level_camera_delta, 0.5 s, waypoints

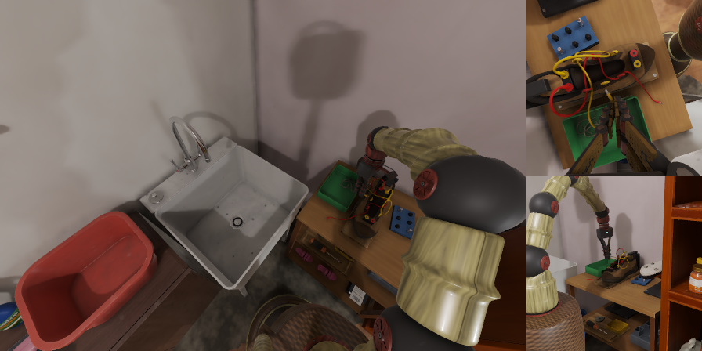R 427 714 430, 10 98 -15, -82 0 -58, 1. Base. Head 39 54. Camera 841, 0 81 58, 100 0 0

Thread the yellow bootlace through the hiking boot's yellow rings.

R508504494500508500499 B500500500 E500500
